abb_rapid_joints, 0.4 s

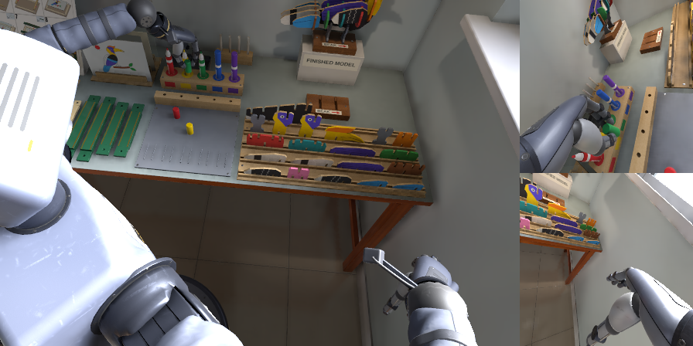R joints 2 127 -26 123 86 -20 39, 436 -427 995, 0 0 -100, 100 0 0, 96, tips 15 -12 123, 21 106 124, 4 106 125, -13 107 122, -28 104 102. L joints 54 68 -50 91 69 -60 16, 592 424 937, 0 -1 -100, -100 8 0, 13, tips 15 -31 124, 24 -59 125, 6 -60 125, -10 -40 60, -21 -39 54. Torso joints 673. Base. Camera 79 -320 1649, 44 34 -83, 69 -72 6
T_ROB_R: MoveAbsJ [1.9,127.2,-25.5,123.1,86.5,-19.9,39.2], vmax, fine, tool0;
T_ROB_R: g_MoveTo 96.0;
T_ROB_R: Set_thumb [14.9,-12.0,123.1];
T_ROB_R: Set_index [21.1,105.6,124.2];
T_ROB_R: Set_middle [3.9,106.3,125.3];
T_ROB_R: Set_ring [-12.6,106.7,121.6];
T_ROB_R: Set_little [-28.2,104.3,102.2];
T_ROB_L: MoveAbsJ [54.3,67.9,-50.2,91.0,68.5,-60.3,15.6], vmax, fine, tool0;
T_ROB_L: g_MoveTo 13.4;
T_ROB_L: Set_thumb [15.2,-30.9,124.1];
T_ROB_L: Set_index [23.8,-59.0,125.2];
T_ROB_L: Set_middle [6.4,-59.8,125.2];
T_ROB_L: Set_ring [-9.5,-39.9,59.7];
T_ROB_L: Set_little [-21.1,-39.4,54.3];
Set_torso [672.8];
Set_base [0.0,0.0,0.0];

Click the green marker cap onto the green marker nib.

T_ROB_R: MoveAbsJ [2.1,127.2,-25.6,123.2,86.5,-19.9,39.2], vmax, fine, tool0;
T_ROB_L: MoveAbsJ [64.2,55.8,-49.8,70.7,65.4,-65.4,7.5], vmax, fine, tool0;
T_ROB_L: g_MoveTo 0.0;
T_ROB_L: Set_thumb [16.2,-43.0,121.2];
T_ROB_L: Set_index [23.0,-54.2,123.2];
T_ROB_L: Set_middle [6.3,-52.9,122.4];
T_ROB_L: Set_ring [-10.5,-41.1,56.4];
T_ROB_L: Set_little [-21.1,-40.4,52.3];
